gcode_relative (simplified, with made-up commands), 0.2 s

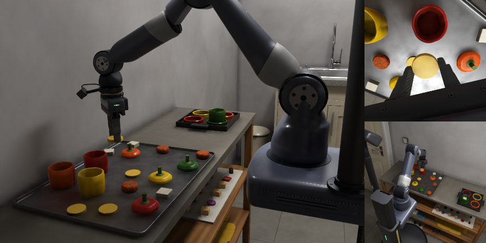R 594 69 127, 0 0 -100, 74 -67 0, 46. Base. Camera -3 917 461, 38 -88 -28, -92 -39 -3

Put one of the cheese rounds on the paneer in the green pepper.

G91 G1 X-12.2 Y-47.3 Z2.1 A0.1 B-0.1 C-2.7 S43.9
